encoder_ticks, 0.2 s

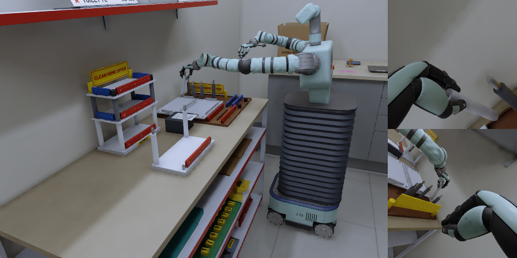R joints 70 73 -42 117 92 -52 35, 527 -133 1126, 30 29 -91, 65 64 42, 0, tips 11 34 104, 18 40 105, 3 41 105. L joints 88 31 -58 34 58 -44 45, 811 199 1041, 41 0 -91, -91 -1 -41, 14, tips 13 -25 104, 18 -50 104, 4 -53 105. Torso joints 244. Base. Camera -102 1886 1507, 42 -81 -40, -90 -44 -5
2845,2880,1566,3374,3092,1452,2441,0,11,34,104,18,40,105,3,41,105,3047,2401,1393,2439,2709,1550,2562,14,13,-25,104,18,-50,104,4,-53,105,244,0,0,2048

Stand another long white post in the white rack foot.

2846,2880,1566,3375,3091,1451,2443,1,12,37,102,18,41,105,3,42,105,3034,2441,1398,2515,2709,1508,2600,0,13,-36,100,18,-45,103,4,-47,103,244,0,0,2048
